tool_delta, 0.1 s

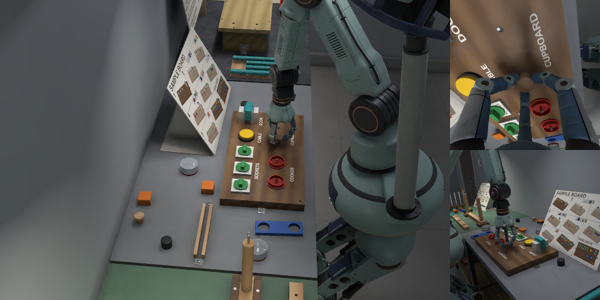R 185 1171 1459, 0 100 0, 50 0 -87, 25, tips 0 -20 146, 18 10 146, -18 10 146. Base. Camera 1982, 0 64 77, 100 0 0

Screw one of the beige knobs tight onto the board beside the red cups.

R500501500500500497487t500502499i497498499m503498499
